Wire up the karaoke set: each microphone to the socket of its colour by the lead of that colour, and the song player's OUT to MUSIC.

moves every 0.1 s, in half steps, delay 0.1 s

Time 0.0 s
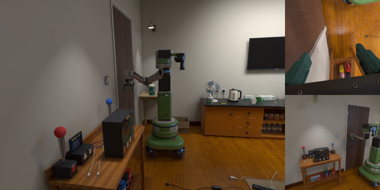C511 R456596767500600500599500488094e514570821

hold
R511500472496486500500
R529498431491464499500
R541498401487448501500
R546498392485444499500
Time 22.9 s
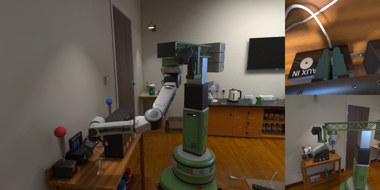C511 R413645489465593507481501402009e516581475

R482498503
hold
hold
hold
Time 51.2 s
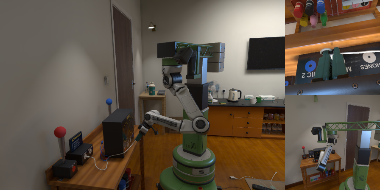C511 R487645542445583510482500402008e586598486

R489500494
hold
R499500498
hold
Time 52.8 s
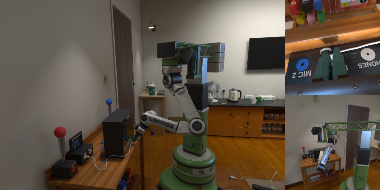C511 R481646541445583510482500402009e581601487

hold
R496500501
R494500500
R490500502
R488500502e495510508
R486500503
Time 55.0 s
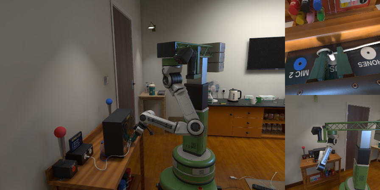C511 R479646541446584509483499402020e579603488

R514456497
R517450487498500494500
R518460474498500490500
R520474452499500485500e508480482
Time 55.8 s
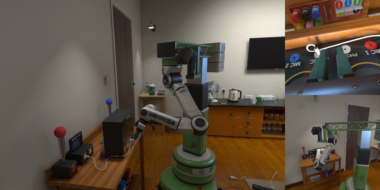C511 R485636530454589507483499401021e583595481

R527506397499502492500
R524506401
R522504408499502496500
R518502424499502496500
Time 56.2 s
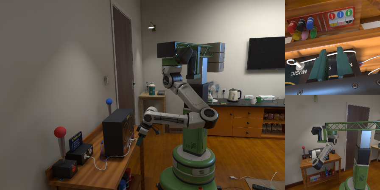C511 R491636508461592507482500402021e593581476

R513502444499500496500
R507502469
hold
hold
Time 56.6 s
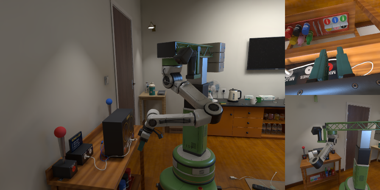C511 R495637494463593507481499402021e597575474

hold
R501496502
R500482500e501490504
R500466500e501472504
R500452500e500456500
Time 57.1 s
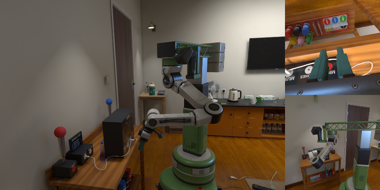C511 R495636494463593506481499402021e597574475

R500448500e499452498
R500448500e499452498
R500454500e500456500
R500458500e500458500
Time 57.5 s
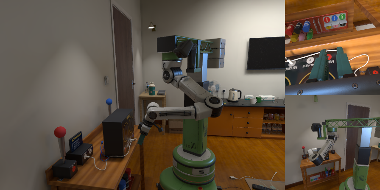C511 R495625494463593506481499402021e597564474

R500460500e500460500
R500468500e501464502
Re500478504
R500496500
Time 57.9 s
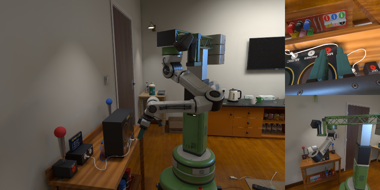C511 R495617494463593506481499402021e597556474

hold
hold
hold
hold
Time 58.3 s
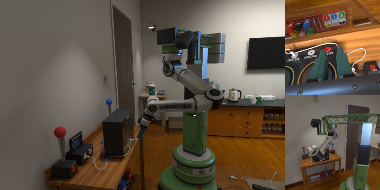C511 R495617493463593506481499402021e598555475

B501501499
B505503497
B511507493
B517511488
R500500500 B522514484
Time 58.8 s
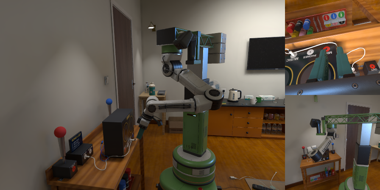C511 R494617493463593507481499402021e596555472

B527517482
B532519479
B535521476
B537523474
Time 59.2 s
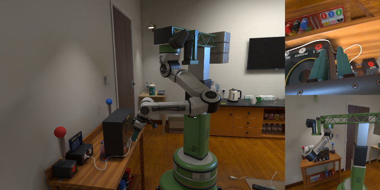C511 R485617485464593509475499403021e586555460

B539525473
B541525472
B540524472
B539524473
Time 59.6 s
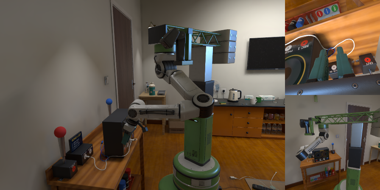C511 R473617477464593511468499405021e570555442

B537523475
B533521477
B529518480
B525515483
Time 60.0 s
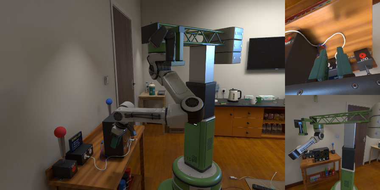C511 R458617468466593515460499408021e554555427

B520512486
B514509490
B508505494
hold
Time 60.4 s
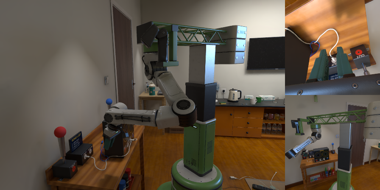C511 R450617464466593516456499410021e544555419

hold
hold
hold
hold
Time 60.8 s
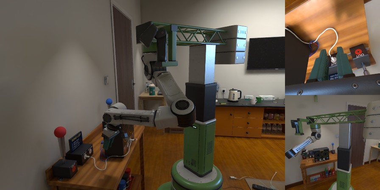C511 R450617464466593516455499410021e544555418

hold
Re491478486
Re478450472
Re469432465
Re464428467
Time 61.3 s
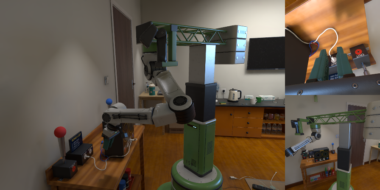C511 R450617464466593516455499410021e542550416

Re461428470
Re458430475
Re460434479
hold
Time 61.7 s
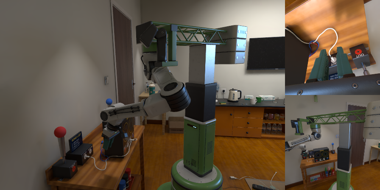C511 R450617464466593516455499410021e533536409

hold
hold
R479502519500508500500
R459506537500516500500
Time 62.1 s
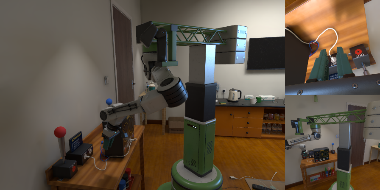C511 R450617464466593516455499411021e530531408

R438510556500524500500e400516502
R429510566500528500500
R421510573500532500500
R422512575500532500500
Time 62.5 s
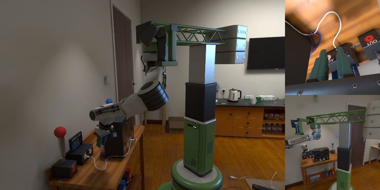C511 R438618475469593521442499418021e512534409

R425512578500532500500
R429512583500534500500e385516542
R435514587500536500500e390514549
R441514593500534500500e399516554
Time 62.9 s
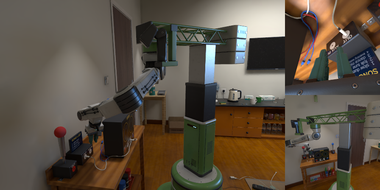C511 R421622493477593529422500437021e487538416

R454516597500534500500e408522561
R466518601501536502500e417524564
R483520605501534502500e425524567
R500522607500532500500e434524568
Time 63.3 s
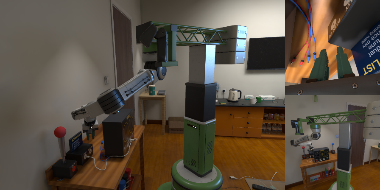C511 R412625514485593534409500459021e467543428

R515522606500532500500e442524567
R523524605500530500500e449524567
R529522604501530502500e454524569
R535524602501528502500e459524571
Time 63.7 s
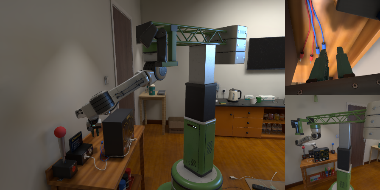C511 R415630536493593536402500481021e454548443

R541524591502526499500e466522567
R545524579502522499500
R538526554500514500500
R528526534500508500500
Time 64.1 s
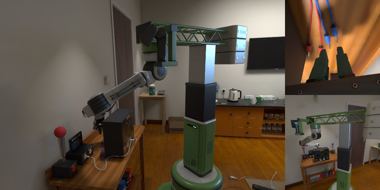C511 R422635553499593537400500497021e447552457

R512518515
hold
hold
hold
hold
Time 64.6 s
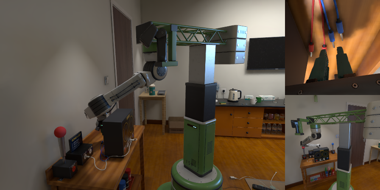C511 R426639557501593537400500501021e446555461

R500526522500500500497
R499554541
R500562534e498534546
R501550513
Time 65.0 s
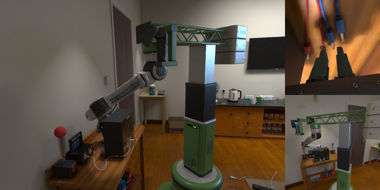C511 R426646563501593537400501501021e446559466

R500536500
R501524497
R499514487
R500506477
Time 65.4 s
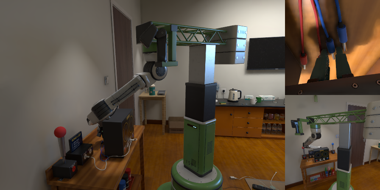C511 R426653563501593538400500501018e447564469

R499502470
R500500472
R500500483
R500502494
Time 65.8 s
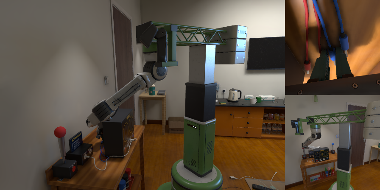C511 R426654558501593538400500501018e449564465

hold
R500502500500502500482
hold
hold
hold
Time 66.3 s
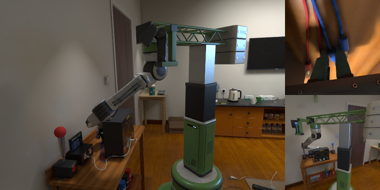C511 R426654557501593538400500502018e450564464

hold
hold
hold
hold
R501476497
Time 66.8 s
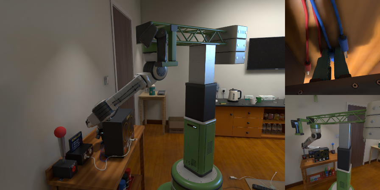C511 R425654557501593538400500501013e450564464

R500448496e488466481
R498418490500498500500e483448472
R495404482500496500500e488442462
R494396472500494500500e494440455
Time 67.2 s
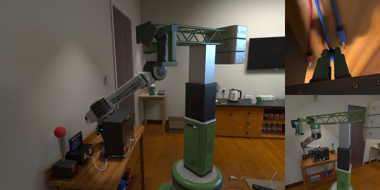C511 R425644556500593538400500501013e448558461

R491396465500494500500e498438451
R490400457500494500500e506438448
R490404450500492500500e513442446
R489406444502490499500e523444442
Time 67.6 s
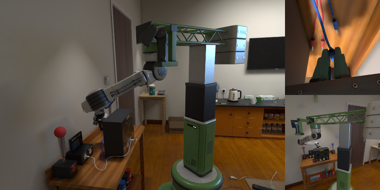C511 R423623548498593538400499496013e447545450

R489410438504490499500e532448438
R491416431504488499500e541450435
R492420428504488500500e548454436
R496426422504488500500
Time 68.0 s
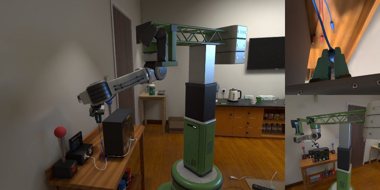C511 R421606537496592539401500490013e454533437

R498430417504486500500
R500436412504484500500
R502440411504484500500e580470441
R506440416504484500500e581468448
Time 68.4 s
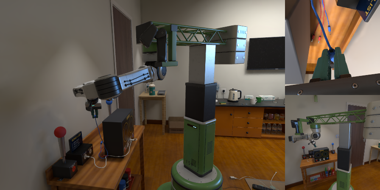C511 R421589518490591541402500478013e468526423

R506438425507486502500e576472458
R505446440505490502500
R503458458504492500500
R503476480
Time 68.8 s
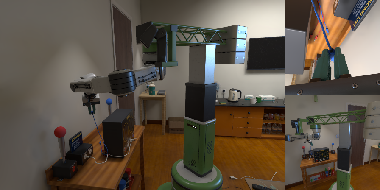C511 R422577502485589544405499469013e484520414

R502492493
hold
hold
Re502514499
